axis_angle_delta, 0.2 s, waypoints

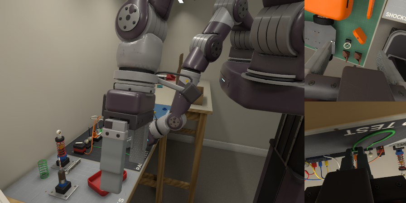R 469 84 883, 82 4 -57, -5 100 0, 12. L 319 445 1085, 0 27 -96, 0 -96 -27, 94. Base. Camera 223 664 1281, 24 -91 -33, -96 -27 4

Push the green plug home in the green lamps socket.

right position: 0.3 -0.1 1.8; rotation: 0.49 0.84 -0.25 0.1; gripper: 0.0
left rotation: -0.36 -0.78 -0.51 0.9
base: 0.0 0.0 0.0
